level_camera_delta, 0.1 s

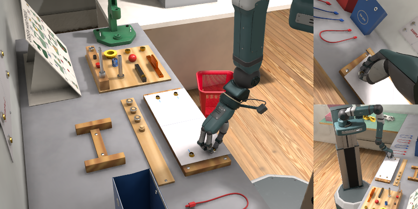R 167 786 860, -1 100 0, -84 -1 -54, 9, tips 15 34 124, 24 58 125, 6 58 123. Base. Camera 811, 0 59 81, 100 0 0

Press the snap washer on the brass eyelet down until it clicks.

R501498501500500500496t501504499i500499500m500501502 B500500500
